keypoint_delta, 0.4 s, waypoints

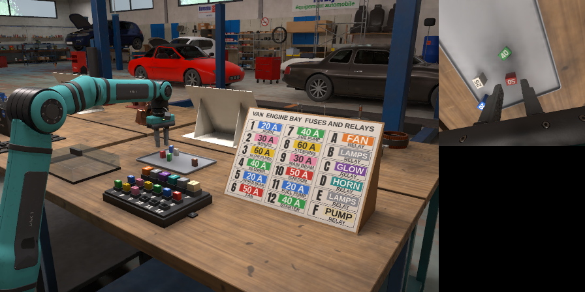R -244 414 1447, 0 100 -1, -75 0 -66, 30. Base. Camera 483, 0 28 96, 100 1 0

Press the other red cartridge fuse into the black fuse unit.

R500507502499499501499499501 B500500500
